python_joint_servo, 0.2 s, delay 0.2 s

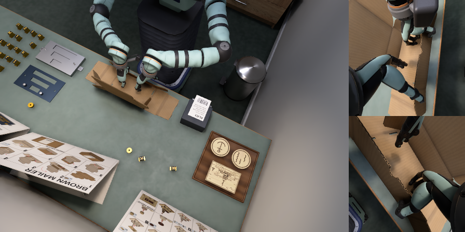R joints 74 13 -44 72 85 -120 85, 541 27 15, -43 -9 -90, 88 19 -44, 32, tips 13 9 91, 13 70 91, 5 36 62. L joints 81 55 -62 95 107 -92 47, 543 155 74, -29 21 -93, -74 57 36, 81, tips 13 10 103, 18 -86 105, 4 -90 105. Torso joints 175. Base. Camera 977 441 1022, -34 -9 -93, -46 88 8
right.servo_j([1.291, 0.228, -0.764, 1.249, 1.492, -2.090, 1.483])
right.gripper.move(0.032)
right.move_thumb(0.013, 0.009, 0.091)
right.move_index(0.013, 0.070, 0.091)
right.move_middle(0.005, 0.036, 0.062)
left.servo_j([1.415, 0.967, -1.076, 1.659, 1.873, -1.610, 0.812])
left.gripper.move(0.081)
left.move_thumb(0.013, 0.010, 0.103)
left.move_index(0.018, -0.086, 0.105)
left.move_middle(0.004, -0.090, 0.105)
torso.move(0.175)
base.move(0.000, 0.000, 0.000)

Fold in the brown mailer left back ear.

right.servo_j([1.288, 0.216, -0.768, 1.209, 1.495, -2.083, 1.461])
right.gripper.move(0.040)
right.move_index(0.012, 0.086, 0.094)
right.move_middle(0.005, 0.036, 0.063)
left.servo_j([1.379, 0.902, -1.128, 1.637, 1.783, -1.579, 0.891])
left.move_thumb(0.013, 0.010, 0.104)
left.move_index(0.018, -0.090, 0.104)
left.move_middle(0.003, -0.090, 0.105)
